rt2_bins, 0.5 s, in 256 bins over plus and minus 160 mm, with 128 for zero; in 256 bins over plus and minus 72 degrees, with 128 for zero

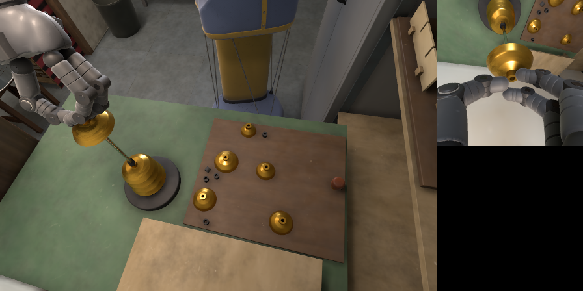R 793 -369 1302, 44 12 -89, 4 99 16, 0, tips 0 -13 160, 15 17 162, -15 0 157. Base. Camera 1039 -103 1624, -47 -7 -88, 5 99 -10

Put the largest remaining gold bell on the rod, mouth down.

0 127 128 101 128 128 128 255 128 128 128 128 128 128 128 128 128 128 128 128
